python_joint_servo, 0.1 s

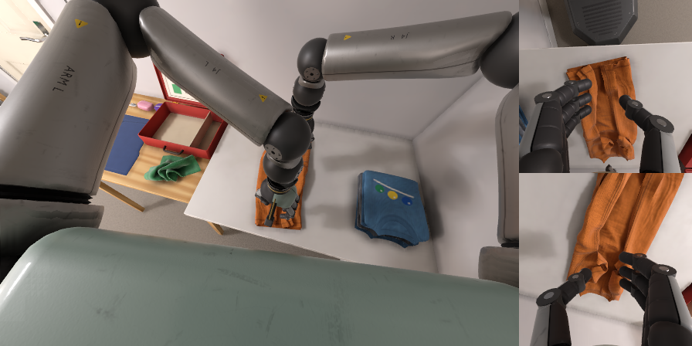R joints 107 16 -115 95 -68 14 59, 536 -63 140, 1 0 -100, -34 94 -1, 41, tips 0 -30 145, 23 28 147, 0 28 146, -23 28 146. L joints 107 4 -108 127 -66 2 105, 322 -18 125, 1 -2 -100, 26 97 -2, 41, tips 0 30 145, 23 -28 147, 0 -29 147, -23 -28 147. Torso joints 739. Base. Camera 123 7 650, 50 6 -86, 12 -99 0
right.servo_j([1.869, 0.275, -2.006, 1.657, -1.193, 0.238, 1.023])
right.gripper.move(0.041)
right.move_thumb(0.000, -0.030, 0.145)
right.move_index(0.023, 0.028, 0.147)
right.move_middle(0.000, 0.028, 0.146)
right.move_ring(-0.023, 0.028, 0.146)
left.servo_j([1.863, 0.077, -1.885, 2.209, -1.158, 0.042, 1.839])
left.gripper.move(0.041)
left.move_thumb(0.000, 0.030, 0.145)
left.move_index(0.023, -0.028, 0.147)
left.move_middle(0.000, -0.029, 0.147)
left.move_ring(-0.023, -0.028, 0.147)
torso.move(0.739)
base.move(0.000, 0.000, 0.000)

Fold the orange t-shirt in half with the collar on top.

right.servo_j([1.885, 0.346, -2.013, 1.782, -1.173, 0.206, 0.931])
right.gripper.move(0.042)
right.move_thumb(0.000, -0.031, 0.145)
right.move_index(0.023, 0.029, 0.147)
right.move_middle(0.000, 0.029, 0.146)
right.move_ring(-0.023, 0.029, 0.146)
left.servo_j([1.869, 0.110, -1.899, 2.247, -1.145, 0.020, 1.708])
left.gripper.move(0.042)
left.move_thumb(0.000, 0.031, 0.145)
left.move_index(0.023, -0.029, 0.147)
left.move_ring(-0.023, -0.029, 0.147)
